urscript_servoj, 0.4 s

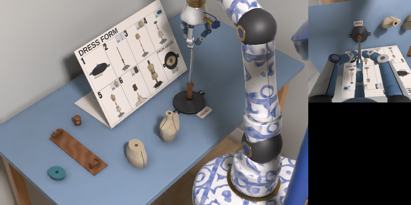R joints 40 12 -6 88 1 81 -78, 362 -303 281, 0 0 -100, 85 53 0, 14, tips 0 -15 147, 13 7 147, -13 7 147. Torso joints 469. Base. Camera 7 972 1288, 26 -67 -70, -93 -36 0
servoj([0.6961, 0.2059, -0.1080, 1.5346, 0.0211, 1.4077, -1.3630])
rq_move(230)
set_thumb([0.000, -0.015, 0.147])
set_index([0.013, 0.007, 0.147])
set_middle([-0.013, 0.007, 0.147])
set_torso([0.469])
set_base([0.000, 0.000, 0.0000])

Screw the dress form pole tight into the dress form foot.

servoj([0.6947, 0.2057, -0.1133, 1.5358, 0.0224, 1.4067, -1.3322])
rq_move(255)
set_thumb([0.000, -0.008, 0.147])
set_index([0.006, 0.004, 0.146])
set_middle([-0.006, 0.003, 0.146])
